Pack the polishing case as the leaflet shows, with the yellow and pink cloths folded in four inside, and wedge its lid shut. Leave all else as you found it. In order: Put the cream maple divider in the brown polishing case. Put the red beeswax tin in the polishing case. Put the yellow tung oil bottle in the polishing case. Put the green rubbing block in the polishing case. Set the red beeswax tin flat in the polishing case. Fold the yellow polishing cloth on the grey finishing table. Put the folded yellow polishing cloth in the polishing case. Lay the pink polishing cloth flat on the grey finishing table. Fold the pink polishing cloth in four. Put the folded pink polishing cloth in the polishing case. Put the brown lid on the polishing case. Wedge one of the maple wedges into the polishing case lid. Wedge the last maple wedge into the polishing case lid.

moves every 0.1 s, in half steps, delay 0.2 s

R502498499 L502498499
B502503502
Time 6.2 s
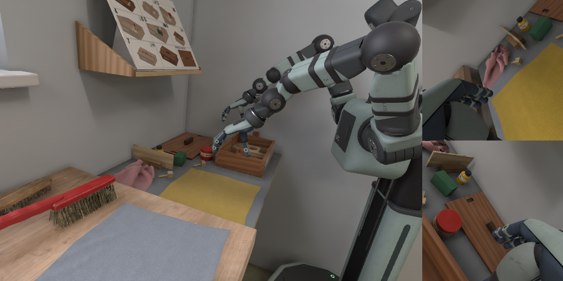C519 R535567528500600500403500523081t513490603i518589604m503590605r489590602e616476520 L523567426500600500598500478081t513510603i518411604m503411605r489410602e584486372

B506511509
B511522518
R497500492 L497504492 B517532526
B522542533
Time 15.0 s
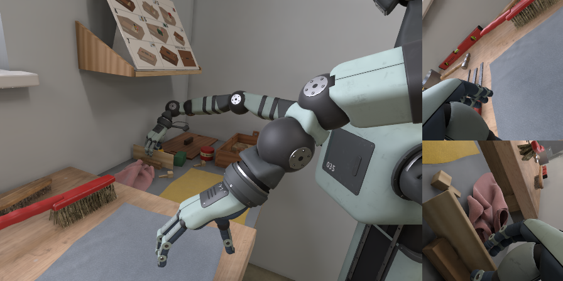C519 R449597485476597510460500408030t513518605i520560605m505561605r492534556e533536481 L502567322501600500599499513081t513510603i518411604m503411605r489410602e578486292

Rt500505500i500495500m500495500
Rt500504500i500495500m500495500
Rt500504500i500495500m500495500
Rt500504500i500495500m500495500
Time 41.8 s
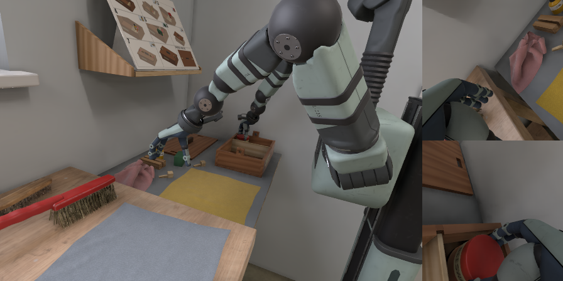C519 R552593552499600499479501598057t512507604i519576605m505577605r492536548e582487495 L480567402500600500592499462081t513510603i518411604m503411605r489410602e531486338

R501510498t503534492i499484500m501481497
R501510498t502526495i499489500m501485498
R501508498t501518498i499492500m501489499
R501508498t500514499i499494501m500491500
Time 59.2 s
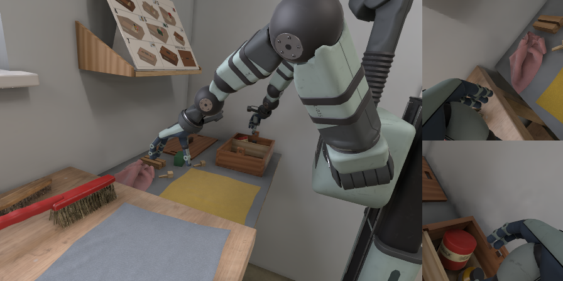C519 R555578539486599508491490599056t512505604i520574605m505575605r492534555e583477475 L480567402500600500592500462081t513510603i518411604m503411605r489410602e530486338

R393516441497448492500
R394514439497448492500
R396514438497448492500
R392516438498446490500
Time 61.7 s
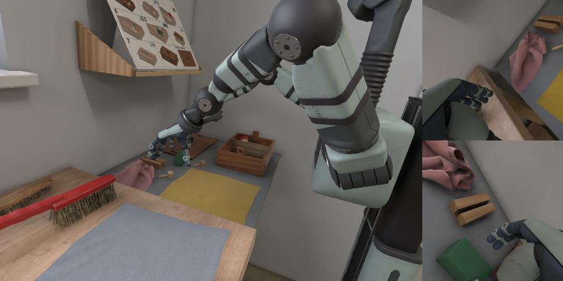C519 R477593496509600499402509515056t512505604i520574605m506573605r492534555e555506475 L480567402500600500592499462081t513510603i518411604m503411605r489410602e531486338

R505528498
R503526499
R503524499
R504520502
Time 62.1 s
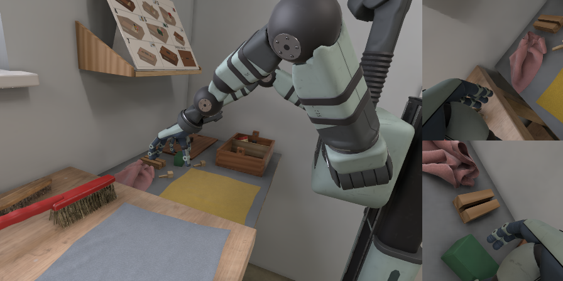C519 R477599496509600499402509516056t512505604i520574605m506573605r492534555e554509475 L480567402500600500592499462081t513510603i518411604m503411605r489410602e531486338

R504512502
hold
hold
R503498499
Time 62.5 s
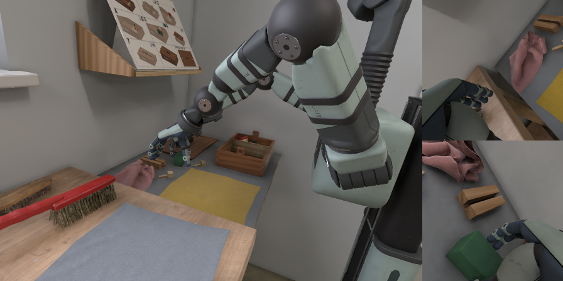C519 R478602497509600499402509516056t512505604i520574605m506573605r492534555e553511476 L480567402500600500592499462081t513510603i518411604m503411605r489410602e531486338

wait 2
R503498499
hold
R503496499
hold
R503498499
hold
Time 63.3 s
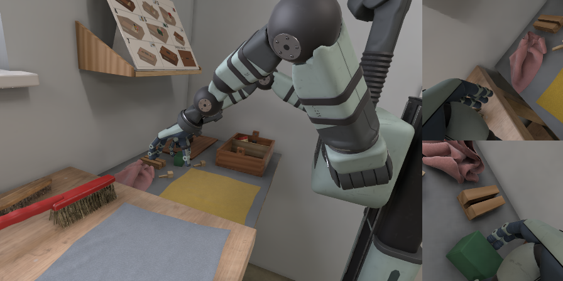C519 R478602496509600499402509516056t512505604i520574605m506573605r492534555e553510475 L480567402500600500592499462081t513510603i518411604m503411605r489410602e531486338

Rt500504500i500497500m500497500
Rt500507500i500493500m500493500
Rt500511500i500490500m500490500
Rt500512500i500489500m500489500
Rt500504500i499498500m500499500
Rt501516497i499493499m499494498r500500498
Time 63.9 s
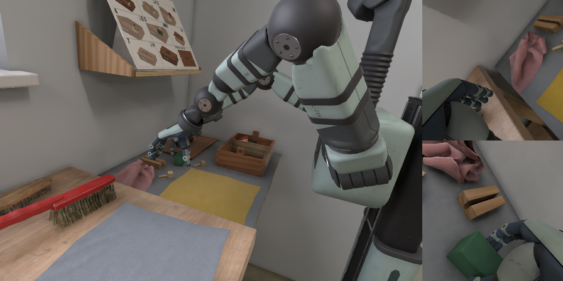C519 R478602496509600499402509516040t512513604i520566605m506566605r492534555e553510475 L480567402500600500592499462081t513510603i518411604m503411605r489410602e531486338

Rt503531489i498486496m499487495
Rt505540482i498478494m499480492r500500497
R504480502i498479494
R505446503t505539481i498475492m499477491r500500498
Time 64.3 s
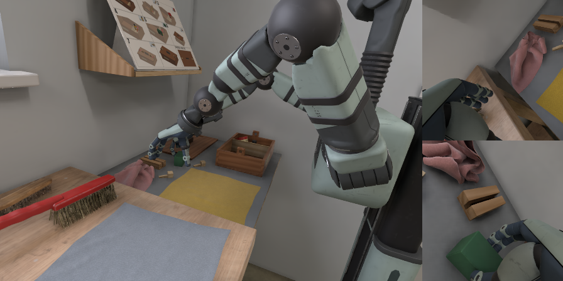C519 R478602496509600499402509516032t513519604i520563605m505564604r492534554e553510475 L480567402500600500592499462081t513510603i518411604m503411605r489410602e531486338

R525424512499502502500r500500498
R564420528499504502500t504536483i498476493m500478492r500500498
R595432542500506500500t503533487i498481495m501482495r500500498
R608446548500508500500t502527490i499484496m501486496r500500498
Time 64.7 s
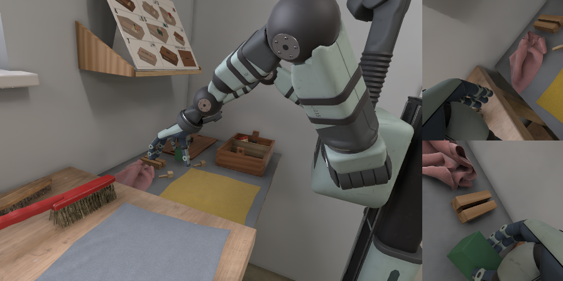C519 R481591498508600499402508517030t513520604i520562605m504562604r492534551e559499475 L480568402501600500592499462081t513510603i518411604m503411605r489410602e531486338

R613458551498508499500t502522493i499487497m500488497r500500498
R616466554501508498500t501517495i499490498m499490497r500501498
R616476554501508498500t501513497i499492499m499492498
R617488553500508500500t501512497m499493498e554468521
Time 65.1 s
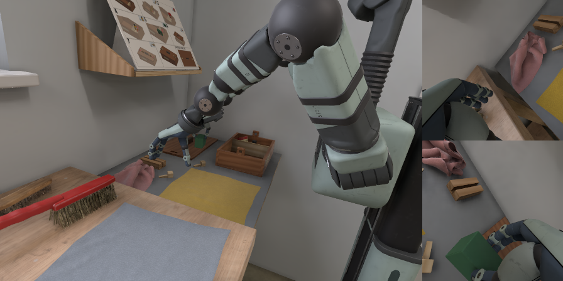C519 R504580508508600498403508522031t512518604i520562605m506562605r492534549e573484478 L480567402500600500592499462081t513510603i518411604m503411605r489410602e531486338

R619494552498508499500t501517496i499491498m500491497r500501499
R619496552498508499500t502526492i498486497m500487496
R620498554501508498500t503531490i498484496m499485495
R619498553501508498500t504534487i498482495m499483494
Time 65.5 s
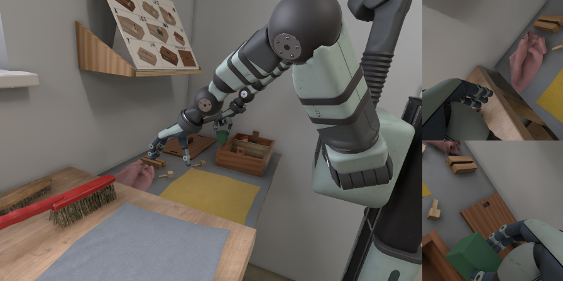C519 R525578517508600498404508527032t512517604i520562605m505562605r492535548e583479481 L480567402500600500592499462081t513510603i518411604m503411605r489410602e531486338

R619498552500508500500
R620498550500508500500t504532488i499483495m500484494e543496522
R619500552501508498500t504530489i499484496m500485495e506504511
R614498549501508498500t503528490i498485496m499486495e492510516
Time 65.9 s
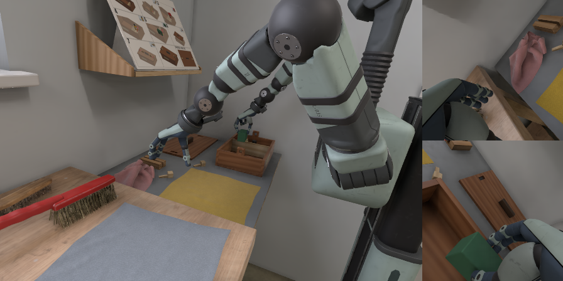C519 R554578530507600497406508533031t512518604i520562605m505562605r492536547e599475489 L480567402500600500592499462081t513510603i518411604m503411605r489410602e531486338

R598504541t503525492i498487497m499487496e492516527
R576512531500504500500t503522493i498489497m499489496r499501500e498518532
R547516518t502521494i499489498m500489497e503516526
R519508507501502498500t502520495m500490497e503506512
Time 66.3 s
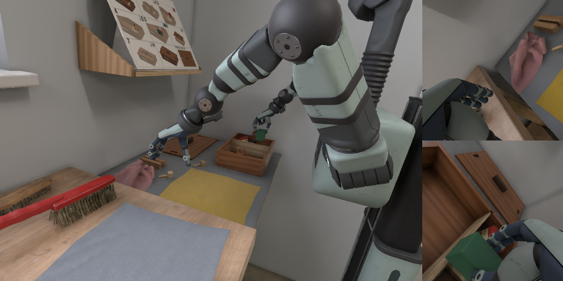C519 R574579539508600497408508537031t512518604i520562605m505562605r492536547e599477492 L480567402500600500592499462081t513510603i518411604m503411605r489410602e530486338

Rt502521494e499502502
R499496497t502522494m499489497
hold
Rt502523493i499488497m499488496
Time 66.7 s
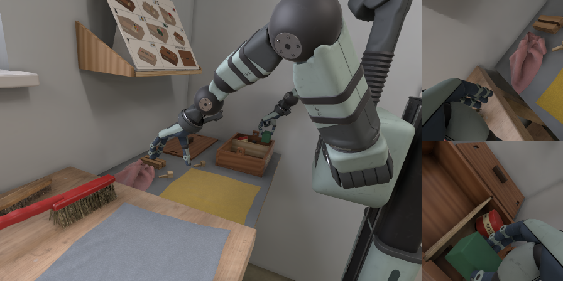C519 R580581542508600497408509539032t512517604i520562605m506562605r491537547e599479495 L480567402500600500592500462081t513510603i518411604m503411605r489410602e530486338

Rt502524493i499487497
R500508500504502500500
R497522501510502498500
R499534502
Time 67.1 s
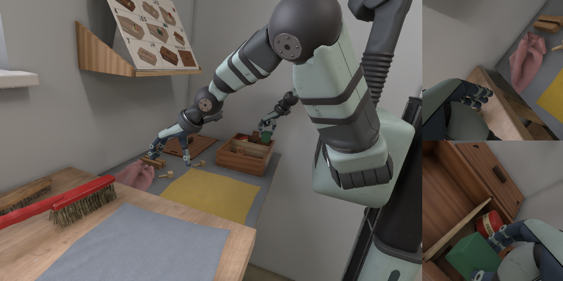C519 R580582542508600498408509539032t512518604i520562605m505562605r491537547e599479495 L480567402500600500592499462081t513510603i518411604m503411605r489410602e530486338

R500542500
R501542498
R504536497
R504520497
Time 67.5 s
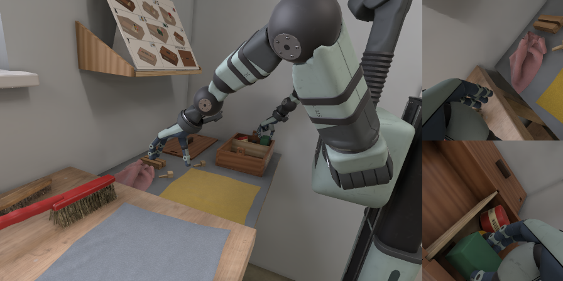C519 R579591542509600501409508540032t512518604i520562605m505562605r491537547e597483501 L480567402500600500592499462081t513510603i518411604m503411605r489410602e530486338

R501506498
R501498498
hold
hold
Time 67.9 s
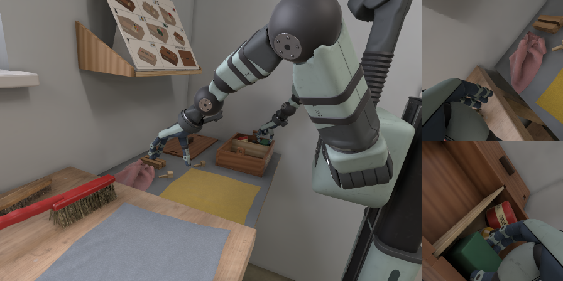C519 R579594542509600501409508540032t512518604i520562605m505562605r491537547e596485503 L480567402500600500592499462081t513510603i518411604m503411605r489410602e530486338

hold
R501500498502502501500
R502504496
R500508496503500499500
R501510498
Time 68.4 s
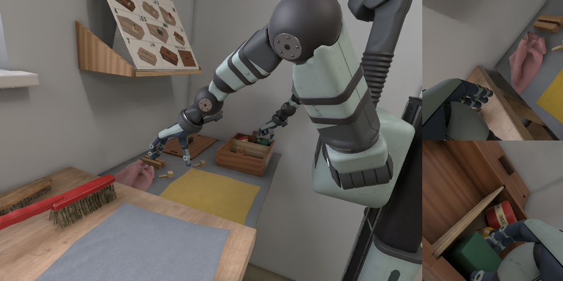C519 R579594542509600501409508541032t512518604i520562605m505562605r491537547e596485503 L480567402500600500592499462081t513510603i518411604m503411605r489410602e530486338

R501510498
R501508498
R501508498
R504510497
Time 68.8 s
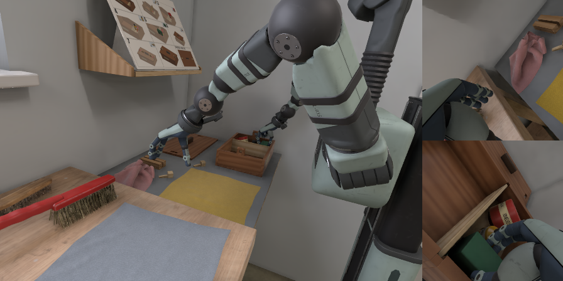C519 R579596542510600502409508541032t512518604i520562605m505562605r491537547e596487504 L480567402500600500592499462081t513510603i518411604m503411605r489410602e530486338

R504512497
R503496499
hold
R504492497
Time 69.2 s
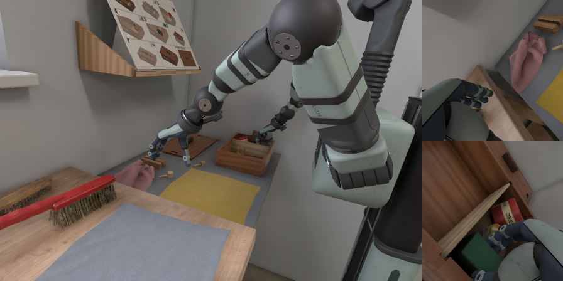C519 R579598542510599502409508541031t512518604i520562605m505562605r491537547e595488505 L480568402500600499592499462081t513510603i518411604m503411605r489410602e530486338

hold
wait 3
R504502495t504523493
R504506495
R504510495
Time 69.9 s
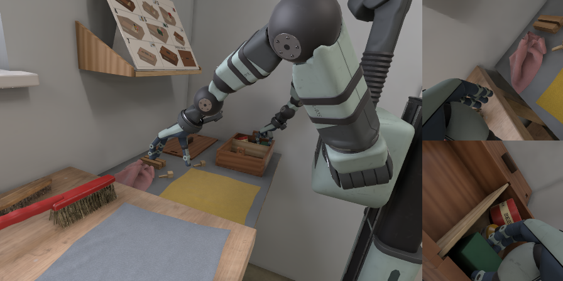C519 R579597542510600502409508541031t512518604i520562605m505562605r491537547e595487505 L480567402500600500592499462081t513510603i518411604m503411605r489410602e531486338

R504512497
R505510498
R506508496
R504508495
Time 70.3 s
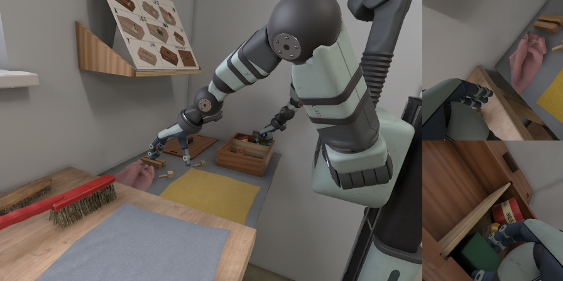C519 R579599543510599502409508541031t512518604i520562605m505562605r491537547e595488506 L480567402500600500592499462081t513510603i518411604m503411605r489410602e531486338

Rt503522494i498488497m500489496
hold
R506508496t504521494i498489497
R503498499500500500500t504520494
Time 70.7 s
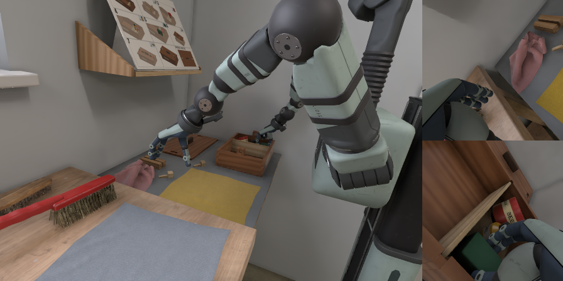C519 R579599542510599503409508541031t512518604i520562605m505562605r491537547e595489506 L480567402500600500592499462081t513510603i518411604m503411605r489410602e530486338

hold
hold
R501500498
R501498498
hold
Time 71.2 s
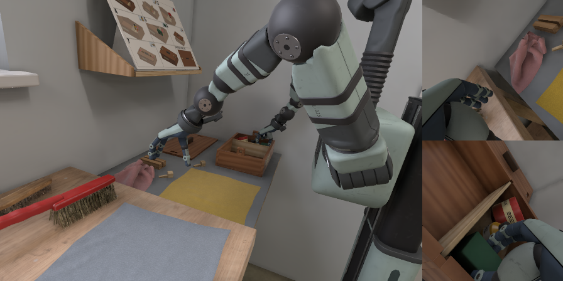C519 R579599543510599503409508541031t513518604i519562605m506562605r491537547e595488506 L480567402500600500592499462081t513510603i518411604m503411605r489410602e531486338

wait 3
R504502497t501511498i500495499m500495499
R504506495t500501500i500500501m500500501
R504508495498500499500t500499500i500501500m500501500
hold
R506510496t501499499i500501499m500502499
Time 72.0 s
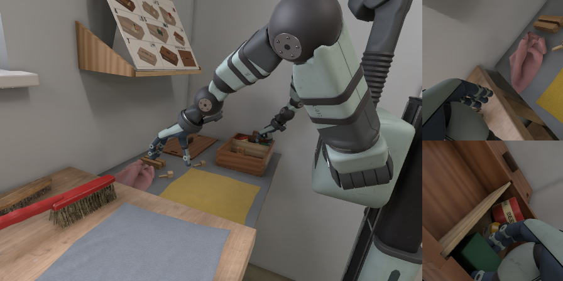C519 R579599543510599503409508541033t512517605i520563606m505562606r491537547e595488506 L480567402500600500592499462081t513510603i518411604m503411605r489410602e531486338

Rt501498500
Rt501495500i500504500m501505500
Rt501494499i500503500m501506499
Rt502493499i500502500m501507500
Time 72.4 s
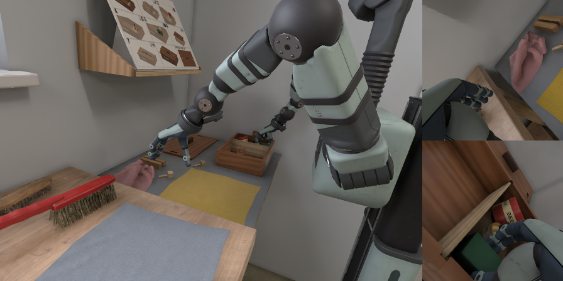C519 R579599542510600503409508541034t512517605i520565605m505562605r491537547e595489506 L480567402500600500592499462081t513510603i518411604m503411605r489410602e530486338

Ri500499500m501508500
Rt502491499
Rm501509500
Rt502489499m501510500
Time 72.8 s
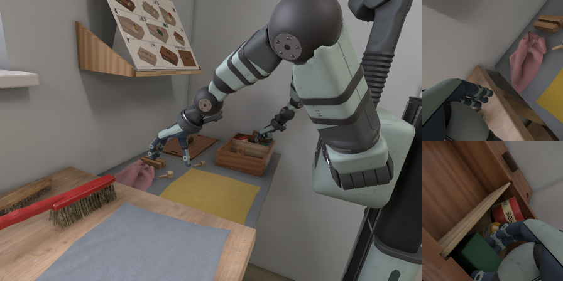C519 R579599543509600503409507541035t512517604i520566605m505563605r491537547e595489506 L480567402500600500592499462081t513510603i518411604m503411605r489410602e530486338

hold
Rt501487499m501511500
Rm501512501
Rt501486499m501513501
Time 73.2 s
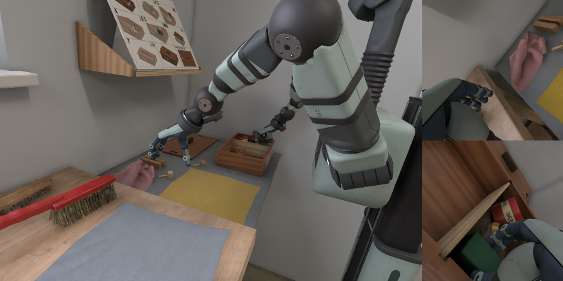C519 R578599543509600503409507541034t513517604i520565605m506562604r491537547e595489506 L480567402500600500592499462081t513510603i518411604m503411605r489410602e530486338

Rt501485499m501514501
R507498494t501484499m501515501
R504478495t500487500m500508501r501497508
R502456496t500499500i500496500m500499500r501497507
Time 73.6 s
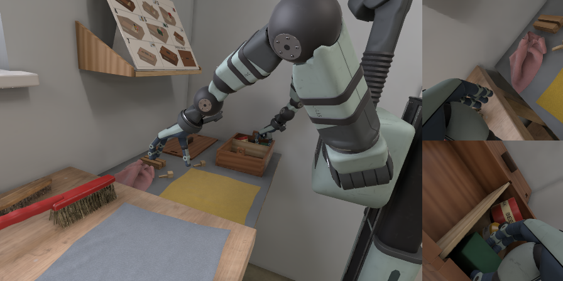C519 R578599543509600503409507541034t513518604i520565605m506563604r491537547e595489506 L480567402500600500592499462081t513510603i518411604m503411605r489410602e530486338

R500440496t499511498i499492499m500490498r501499504
R497440496t501529494i499486498m499483496r500501498
R496448500500500500500t499498501i500503501m500502501r500500502
R497464501t499489502i501508501m500507502
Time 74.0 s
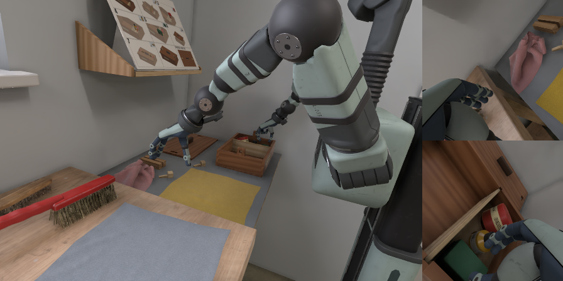C519 R578588542510599502409508541022t513524603i519558604m505559603r492534552e596482498 L480567402500600500592500462081t513510603i518411604m503411605r489410602e531486338

R500482500i501510501
hold
hold
hold
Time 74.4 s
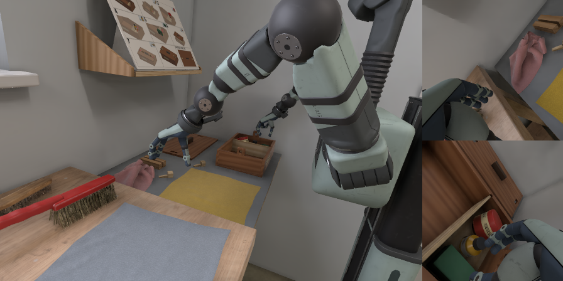C519 R578583543510599502409508541039t512514605i520565605m505565605r492534555e597479495 L480567402500600500592499462081t513510603i518411604m503411605r489410602e530486338

hold
R501500498
hold
R501500498
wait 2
R493498501502520501500t500497500i500503500m500503500
R485496504504542502500t500493500i500506500m500507500
R480492506505556503500t500490500i500510500m500510500
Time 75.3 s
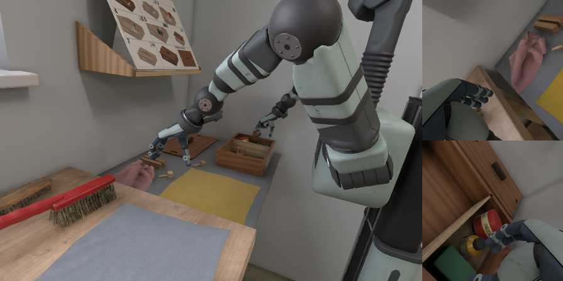C519 R578584543510599502410508542040t512513605i520566605m505566605r492534555e595479494 L480567402500600500592499462081t513510603i518411604m503411605r489410602e530486338

R477492507507560503500t500489500i500511500m500511500
R476492509507562503500t500490500i500509500m500509500
R478494509507564503500
R478494509507564503500
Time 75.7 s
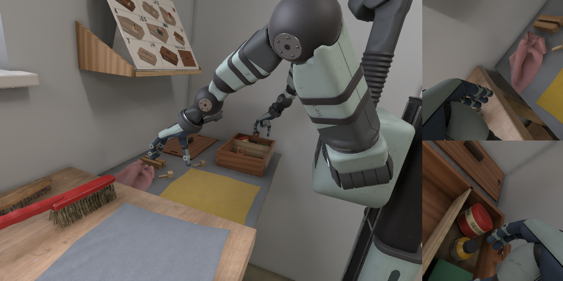C519 R574583544509600501430505571058t512504605i520575605m505575605r492534555e587479487 L480567402500600500592499462081t513510603i518411604m503411605r489410602e530486338

R476496509507564503500i500501500
R476498509505564503500
R476498509505564504500
R475502510506564505500
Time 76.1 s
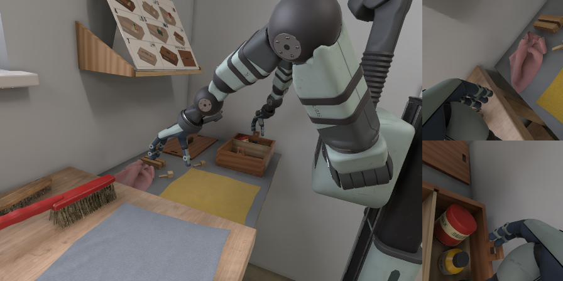C519 R568582547508600502475500597070t512498605i520580605m505580605r492534555e570485472 L480567402500600500592499462081t513510603i518411604m503411605r489410602e531486338

R475504510507564503500e470528493
R474506512505562503500
R474508512505564503500
R474512512505562503500
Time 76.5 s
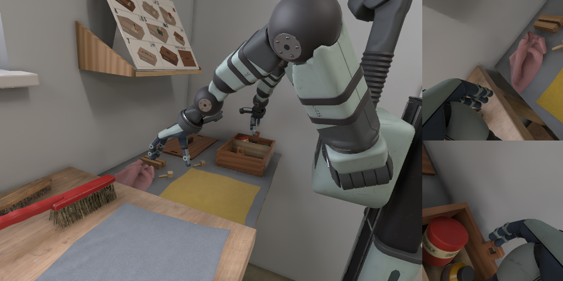C519 R563582549507600502521496598070t512498605i520580605m505580605r492534555e563491469 L480567402500600500592499462081t513510603i518411604m503411605r489410602e530486338

R472514513505562503500
R472514513505564503500
R473514511505562503500
R478512509505552503500
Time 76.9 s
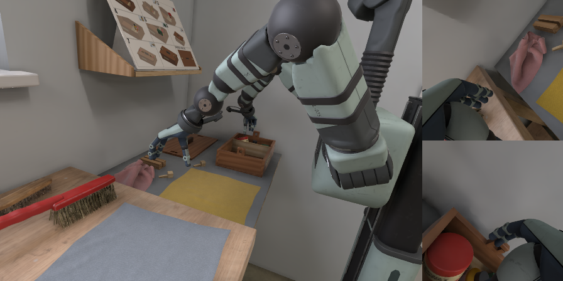C519 R557585552507600503558494581070t512498605i520580605m505580605r492534555e560497473 L480567402500600500592499462081t513510603i518411604m503411605r489410602e530486338

R483510508504540502500
R492504503502524501500
R500500500
hold
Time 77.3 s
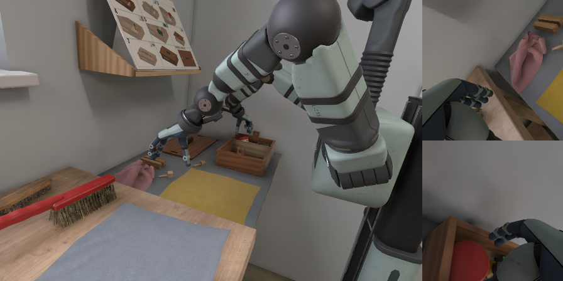C519 R551588554506600503586493550070t512498605i520580605m505580605r492534555e557507482 L480567402500600500592499462081t513510603i518411604m503411605r489410602e531486338

hold
hold
hold
R502498501
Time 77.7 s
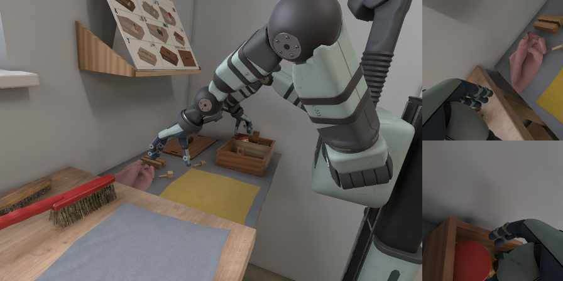C519 R551588555506600503587493549070t512498605i520580605m505580605r492534555e557507482 L480567402500600500592499462081t513510603i518411604m503411605r489410602e531486338

R502498501
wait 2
R503502499
R507504499
R509508500
R507508499
R505510498
